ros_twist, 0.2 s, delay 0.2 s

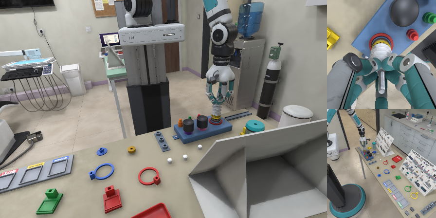R 456 283 997, 0 0 -100, -100 1 0, 11, tips 0 -14 146, 13 -4 145, 8 11 145, -8 11 145, -14 -4 145. Base. Camera 1064 8 1319, -87 7 -48, 12 99 -7

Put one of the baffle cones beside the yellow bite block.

twist: {linear: {x: 0.003, y: -0.001, z: 0.149}, angular: {x: 0.00, y: 0.00, z: 0.00}}
gripper: {position: 0.000}
thumb: {thumb_x: 0.000, thumb_y: 0.000, thumb_z: 0.000}
index: {index_x: 0.000, index_y: 0.000, index_z: 0.000}
middle: {middle_x: 0.000, middle_y: 0.000, middle_z: 0.000}
ring: {ring_x: 0.000, ring_y: 0.000, ring_z: 0.000}
little: {little_x: 0.000, little_y: 0.000, little_z: 0.000}
cmd_vel: {linear: {x: 0.000, y: 0.000}, angular: {z: 0.00}}
